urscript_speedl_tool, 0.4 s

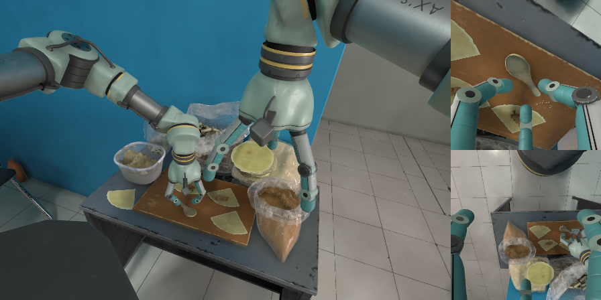R 74 233 281, 0 100 0, -64 0 77, 142, tips 0 -82 147, 71 41 147, -71 41 147. L -82 554 515, 0 100 0, -77 0 -63, 40, tips 0 28 147, 24 -14 147, -24 -14 147. Camera 616, 4 58 81, 100 -7 0

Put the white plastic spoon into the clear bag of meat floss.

speedl(in_tool([0.000, 0.000, 0.000, 0.00, 0.00, 0.00]), a=5) # right
rq_move(0) # right
set_thumb([0.000, 0.000, 0.000]) # right
set_index([0.000, 0.000, 0.000]) # right
set_middle([0.000, 0.000, 0.000]) # right
speedl(in_tool([-0.016, 0.002, 0.050, 0.00, -0.01, -0.01]), a=5) # left
rq_move(184) # left
set_thumb([0.000, 0.000, 0.000]) # left
set_index([0.000, 0.000, 0.000]) # left
set_middle([0.000, 0.000, 0.000]) # left
